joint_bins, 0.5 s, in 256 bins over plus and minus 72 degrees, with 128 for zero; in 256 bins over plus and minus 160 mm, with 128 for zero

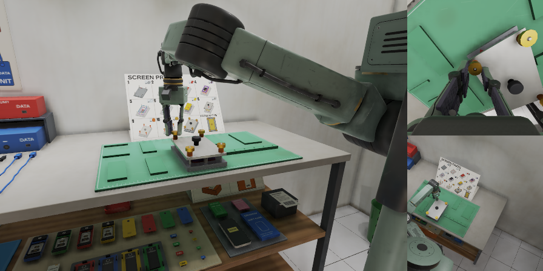R joints -78 112 93 87 67 89 -158, 691 302 87, 0 0 -100, -50 -86 0, 24. Torso joints 592. Base. Camera -40 462 284, 90 -33 -28, -34 -94 1

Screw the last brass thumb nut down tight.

129 128 128 127 128 128 128 65 128 128 128 128
